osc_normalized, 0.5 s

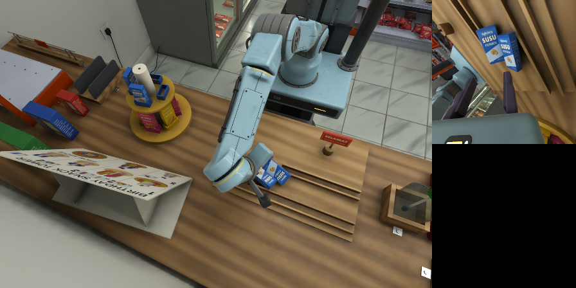R 610 -7 942, -46 26 -85, 76 -38 -53, 50. Base. Camera 887 39 1604, -42 -25 -87, -40 92 -7

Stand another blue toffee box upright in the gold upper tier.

[0.065, 0.347, -0.171, -0.011, 0.068, 0.081, -0.39, 0.000, 0.000, 0.000]
